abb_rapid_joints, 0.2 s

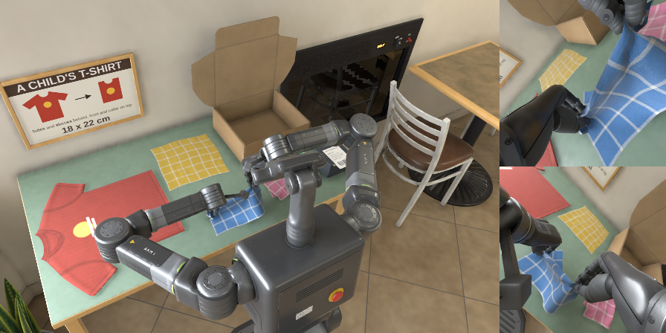R joints 111 41 -85 127 77 -86 77, 414 -91 142, -14 -1 -99, 97 19 -14, 0, tips 15 37 125, 21 49 125, 4 50 125, -13 47 122, -28 49 110. L joints 92 34 -91 124 47 -78 74, 448 36 28, 0 0 -100, -94 34 0, 0, tips 15 -39 126, 21 -52 126, 3 -49 126, -13 -47 122, -28 -49 109. Torso joints 192. Base. Camera -365 417 1157, 60 -38 -71, -50 -87 4
T_ROB_R: MoveAbsJ [111.2,41.0,-85.5,127.3,77.2,-86.5,76.5], vmax, fine, tool0;
T_ROB_R: g_MoveTo 0.0;
T_ROB_R: Set_thumb [15.5,36.8,124.8];
T_ROB_R: Set_index [21.0,49.4,125.3];
T_ROB_R: Set_middle [4.3,50.3,125.1];
T_ROB_R: Set_ring [-12.6,47.3,121.7];
T_ROB_R: Set_little [-27.6,49.0,109.5];
T_ROB_L: MoveAbsJ [92.0,33.7,-90.8,123.7,47.5,-77.7,74.4], vmax, fine, tool0;
T_ROB_L: g_MoveTo 0.0;
T_ROB_L: Set_thumb [14.7,-38.9,125.5];
T_ROB_L: Set_index [21.1,-52.1,126.1];
T_ROB_L: Set_middle [3.5,-48.8,126.5];
T_ROB_L: Set_ring [-12.8,-46.8,121.5];
T_ROB_L: Set_little [-27.7,-49.3,108.7];
Set_torso [191.6];
Set_base [0.0,0.0,0.0];

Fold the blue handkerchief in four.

T_ROB_R: Set_thumb [18.5,67.3,110.6];
T_ROB_R: Set_index [19.2,32.7,118.1];
T_ROB_R: Set_middle [4.8,42.5,121.1];
T_ROB_R: Set_ring [-12.6,47.8,121.7];
T_ROB_R: Set_little [-27.5,49.0,109.5];
T_ROB_L: Set_thumb [16.4,-56.5,119.8];
T_ROB_L: Set_index [20.1,-43.2,122.8];
T_ROB_L: Set_middle [4.7,-43.5,124.0];
T_ROB_L: Set_ring [-12.8,-46.7,121.5];
T_ROB_L: Set_little [-27.6,-49.4,108.7];
Set_base [-0.1,-0.1,0.0];
